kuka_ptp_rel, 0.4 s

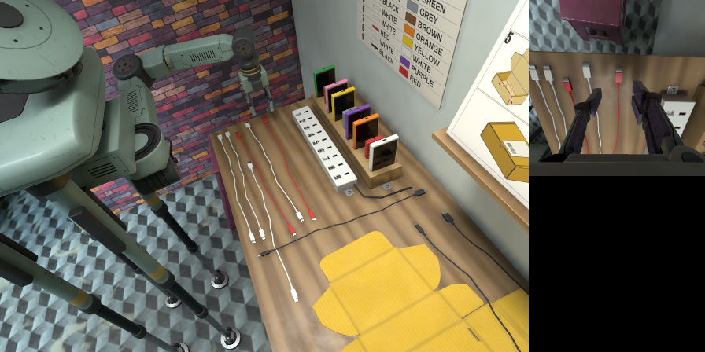R joints -97 104 83 112 74 91 -109, 574 279 77, 0 -1 -100, 100 5 0, 49. Torso joints 596. Base. Camera 475 -664 798, 2 66 -75, 94 -27 -20

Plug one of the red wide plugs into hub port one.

PTP_REL {A1 0.19, A2 -1.09, A3 2.03, A4 0.60, A5 1.62, A6 -1.44, A7 -0.51}
